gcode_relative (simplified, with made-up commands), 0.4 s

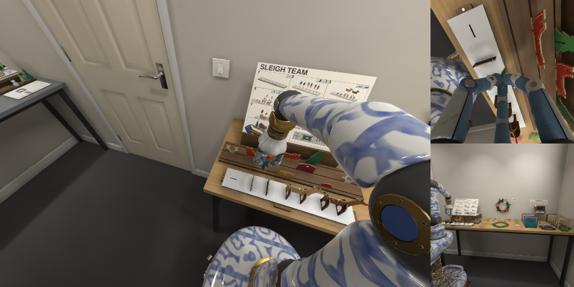R 399 98 123, 0 3 -100, 62 -78 -2, 2, tips 0 -9 146, 7 5 145, -7 5 145. Base. Head 16 48. Camera 16 173 605, 65 19 -74, 28 -96 0

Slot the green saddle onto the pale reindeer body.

G91 G1 X-25.0 Y-68.0 Z11.1 A0.8 B0.6 C-22.7 S0.0
M100 (index) -2.1 0.6 -0.9
M100 (middle) 2.9 1.6 -0.2
